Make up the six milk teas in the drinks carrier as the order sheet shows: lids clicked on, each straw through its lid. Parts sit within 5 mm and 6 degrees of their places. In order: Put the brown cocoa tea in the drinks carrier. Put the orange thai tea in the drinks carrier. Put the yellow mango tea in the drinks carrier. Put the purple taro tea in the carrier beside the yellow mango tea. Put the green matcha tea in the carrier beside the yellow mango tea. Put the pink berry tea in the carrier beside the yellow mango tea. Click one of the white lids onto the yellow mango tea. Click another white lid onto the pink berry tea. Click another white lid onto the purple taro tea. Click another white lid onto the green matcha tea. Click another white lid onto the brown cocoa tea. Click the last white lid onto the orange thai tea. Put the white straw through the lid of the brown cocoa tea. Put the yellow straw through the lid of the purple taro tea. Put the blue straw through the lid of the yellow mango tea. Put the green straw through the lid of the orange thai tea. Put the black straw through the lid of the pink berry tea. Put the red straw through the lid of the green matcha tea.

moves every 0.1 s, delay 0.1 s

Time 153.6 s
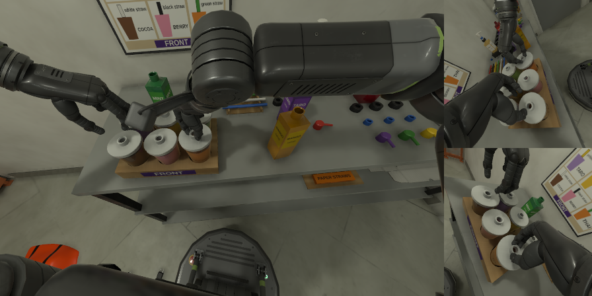C555 R480569311500600500435500576016t515529624i524559626m507561625r490542556l478542551e576524292 L435560309500600500406500465037t515480624i524427625m507427625r490460566l478461560e365545252 E510545

R501509499
R501510499
R501513499
R501515499
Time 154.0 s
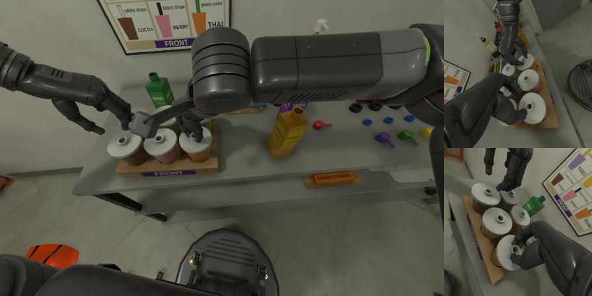C555 R479572311500600501435499576016t514529624i524558626m507561625r490542556l478542551e575525293 L435560309500600500406500465037t515480624i524427625m507427625r490460566l478461560e365545252 E510545

R501516499
hold
hold
R501510499
R501503499
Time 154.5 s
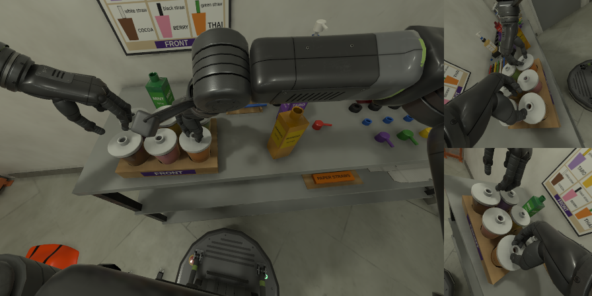C555 R479572312499600501436499576016t514528624i524558626m507561625r490542556l478542551e575526293 L435560309500600500406500465037t515480624i524427625m507427625r490460566l478461560e365545252 E510545

R501497499e499496499
R501493498e499493498
R502492498e500494498
R502493498e499497499
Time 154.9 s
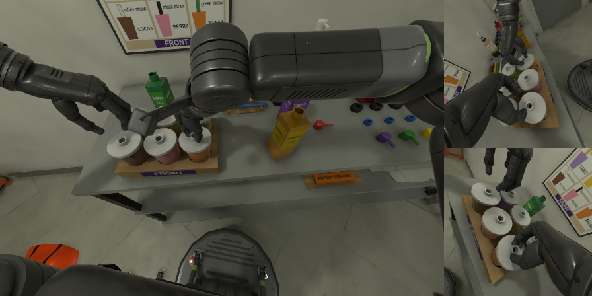C555 R479571311501600500435500576016t515528624i524558626m507561625r490542556l478542551e575525292 L435560309500600500406500465037t515480624i524427625m507427625r490460566l478461560e365545251 E510545

Rt501519494i498490496m499492497e500497499
hold
hold
hold
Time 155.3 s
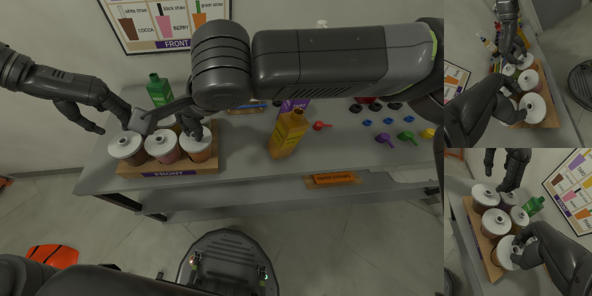C555 R480570311500600501435500576016t514529624i524558626m506561625r490542556l478542551e576524292 L435561309500600500406500465037t515480624i524427625m507427625r490460566l478461560e365545252 E510545

hold
R500500499
R500502498
R500503498
